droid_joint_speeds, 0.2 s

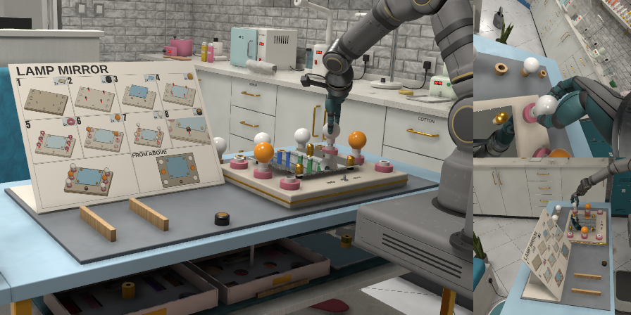R joints 0 24 -4 100 -41 36 75, 551 -96 950, 0 2 -100, 66 -75 -1, 36, tips 13 15 104, 20 64 105, 5 64 105. Torso joints 537. Base. Camera -549 951 1234, 80 -55 -24, -56 -83 4

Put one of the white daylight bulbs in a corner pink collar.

[-0.27, 0.70, -0.21, -1.07, 0.51, 1.49, 1.23, 0.73, 0.000, 0.000, 0.000, 0.000, 0.000, 0.000, 0.000, 0.000, 0.000, 0.001, 0.000, 0.000, 0.00]
